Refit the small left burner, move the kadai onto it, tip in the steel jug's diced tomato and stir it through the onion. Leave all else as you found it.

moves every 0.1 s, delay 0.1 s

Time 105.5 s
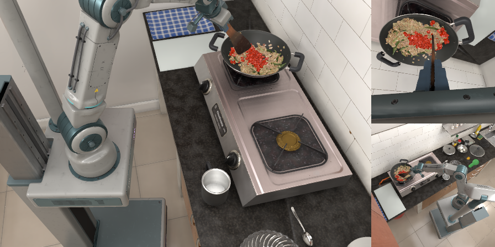C552 R529684506542583537430504571004e452606420

R474493526493498492500
R474507527493499491500
R474516527492500491500
R483516517495500494500
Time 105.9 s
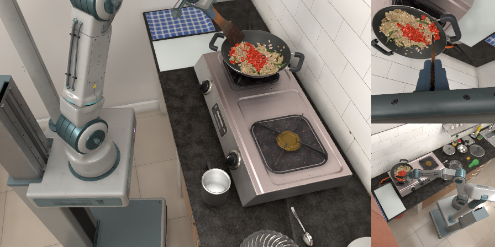C552 R515685518553580528430522568004e447608429

R497513503
R510516488
R517521481
R523520477
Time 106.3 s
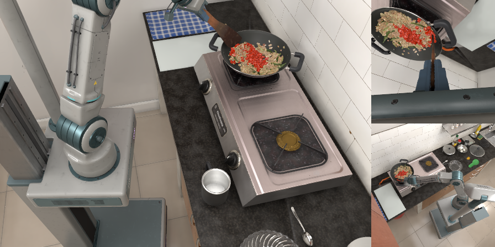C552 R518692516554579528430524568004e448609431

R528515472
R531508468
R530501468499501501500
R528488470501501503500
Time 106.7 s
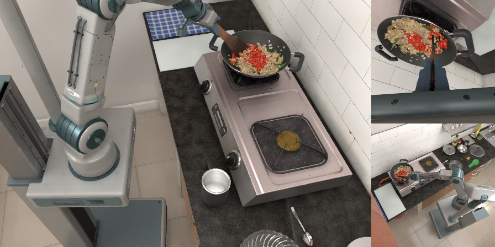C552 R528696506553579529429523567004e453608426

R528475471504501506500
R533469472505497507500
R537469474505492507500
R541477475505489507500
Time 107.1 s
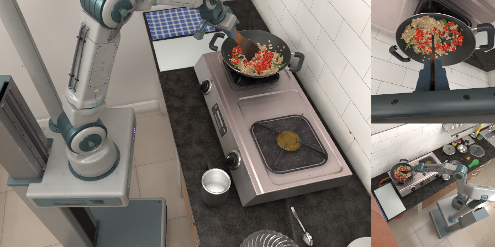C552 R544685493543583536424512564004e460608413

R545488473506487507500
R548496472507486508500
R551499473507486508500
R551500475506487507500
